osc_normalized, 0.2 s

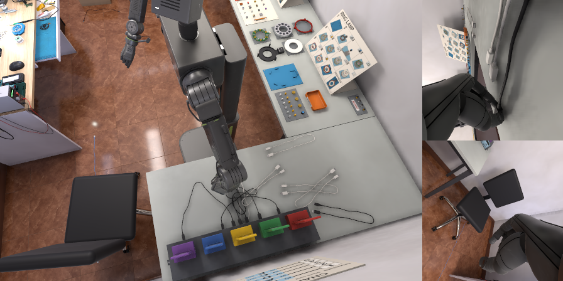R 336 -340 1039, 39 -18 -90, 42 91 0, 15, tips 13 20 105, 13 59 105, 6 37 62, -8 34 55, -18 33 50. L 16 304 791, 18 -69 -70, 97 26 0, 5, tips 13 -26 104, 13 -50 106, 6 -37 62, -8 -34 55, -18 -33 49. Base. Camera 187 657 2103, -11 -36 -93, -95 32 -1

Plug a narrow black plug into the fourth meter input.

[0.000, 0.000, 0.000, 0.000, 0.000, 0.000, 0.62, 0.000, 0.000, 0.000, 0.000, 0.000, 0.000, 0.000, 0.000, 0.000, 0.000, 0.000, 0.000, 0.000, 0.000, 0.000, 0.000, 0.000, 0.000, 0.000, 0.000, 0.000, 1.00, -0.001, -0.009, 0.000, 0.002, 0.012, 0.001, 0.000, 0.000, 0.000, 0.000, 0.000, 0.000, 0.000, 0.000, 0.000, 0.000, 0.000, 0.000]
